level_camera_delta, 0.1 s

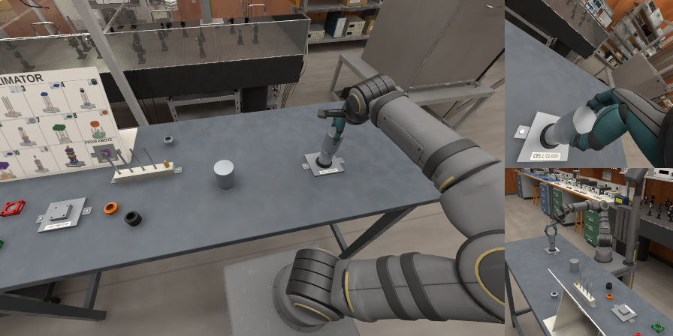R 245 405 458, 0 100 0, 29 0 96, 42, tips 13 8 105, 20 64 105, 6 63 106. Base. Camera 541, 0 78 63, 100 0 0

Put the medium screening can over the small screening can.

R500514500500500500485t503532492i498484497m499484495 B500500500
